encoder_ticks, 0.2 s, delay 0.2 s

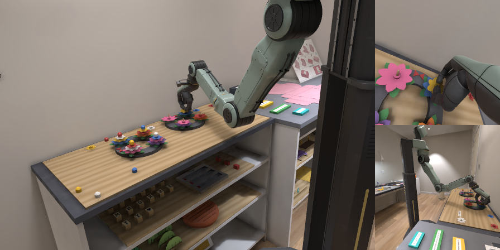R joints 62 29 88 0 -81 -1, 412 -589 50, 0 0 -100, 48 -88 0, 2, tips 23 41 129, 25 69 131, 8 54 76, -14 51 68. Torso joints 575. Base. Camera 323 800 514, 6 -93 -37, -100 -4 -6
2758,2383,3052,2054,1128,2037,2,23,41,129,25,69,131,8,54,76,-14,51,68,575,0,0,2048

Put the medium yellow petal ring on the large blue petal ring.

2758,2380,3047,2054,1138,2037,1,23,41,129,25,70,131,8,53,76,-14,51,68,575,0,0,2048
